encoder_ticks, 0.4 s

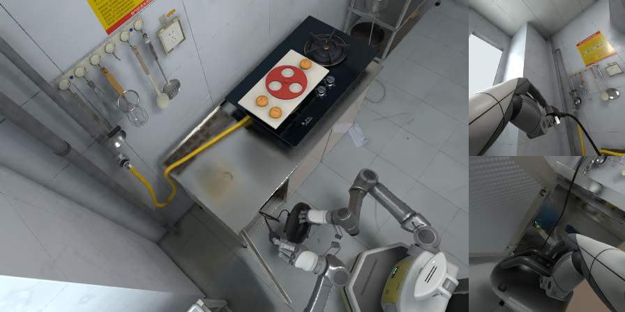R joints 69 42 -46 130 41 -96 68, 607 -37 307, 26 9 -96, 92 29 27, 17, tips 17 36 130, 25 74 134, 5 64 131, -12 70 131. L joints 102 59 -47 106 16 -84 87, 653 197 790, 96 -7 -28, -28 -38 -88, 3, tips 18 -43 131, 17 -76 134, 7 -49 68, -11 -46 60. Torso joints 56. Base. Camera 573 388 1953, 31 -31 -90, -85 -52 -11
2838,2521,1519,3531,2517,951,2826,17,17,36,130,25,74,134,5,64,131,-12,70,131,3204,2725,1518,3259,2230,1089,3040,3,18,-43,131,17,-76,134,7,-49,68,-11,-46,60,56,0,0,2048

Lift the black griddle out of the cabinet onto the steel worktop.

2843,2522,1519,3535,2508,949,2825,2,22,76,108,22,43,123,6,61,130,-11,66,130,3199,2726,1519,3264,2221,1092,3044,0,16,-77,111,28,-15,95,7,-48,68,-11,-46,61,57,0,0,2048
